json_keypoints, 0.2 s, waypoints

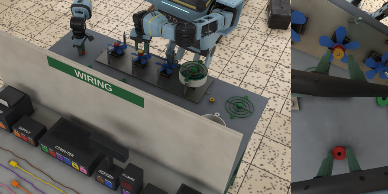R 441 -454 13, 0 0 -100, 93 36 0, 31. L 317 -100 127, 0 0 -100, -33 94 0, 40. Base. Camera 1610 856 1445, -56 -40 -73, -59 81 1
{"right": {"points": [441.0, -453.9, 133.4, 416.9, -463.0, 13.5, 464.3, -444.7, 13.4]}, "left": {"points": [316.6, -99.2, 247.4, 306.6, -71.3, 127.4, 326.5, -127.8, 127.5]}, "base": [0.0, 0.0, 0.000]}

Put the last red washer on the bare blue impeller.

{"right": {"points": [439.4, -446.9, 156.1, 416.3, -455.8, 36.3, 461.0, -438.5, 36.0]}, "left": {"points": [347.2, -24.4, 282.6, 334.0, -5.6, 162.6, 358.9, -44.2, 162.6]}, "base": [0.1, 0.1, 0.000]}
